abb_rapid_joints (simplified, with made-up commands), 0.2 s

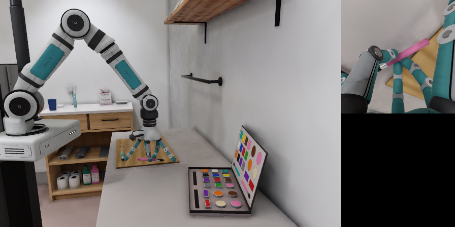R joints -23 30 115 0 35 -67, 497 185 57, 0 0 -100, 0 100 0, 11, tips 0 -13 146, 104 -34 137, 8 11 147, -8 11 146, -107 -35 134. Torso joints 663. Base. Camera 717 -851 474, -12 97 -20, 99 12 -2
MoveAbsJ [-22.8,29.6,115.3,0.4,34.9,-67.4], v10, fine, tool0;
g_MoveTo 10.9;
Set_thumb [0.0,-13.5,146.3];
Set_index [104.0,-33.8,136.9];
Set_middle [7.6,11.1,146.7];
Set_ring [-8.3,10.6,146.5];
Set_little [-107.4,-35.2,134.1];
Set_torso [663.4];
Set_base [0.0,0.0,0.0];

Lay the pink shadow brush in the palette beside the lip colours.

MoveAbsJ [-18.5,31.2,112.4,0.4,36.2,-62.2], v200, fine, tool0;
g_MoveTo 0.0;
Set_thumb [0.0,-11.4,145.2];
Set_index [107.3,-35.0,133.9];
Set_middle [7.7,9.6,146.2];
Set_ring [-8.0,8.3,145.5];
Set_little [-107.6,-35.4,134.1];
Set_base [0.1,0.0,0.0];
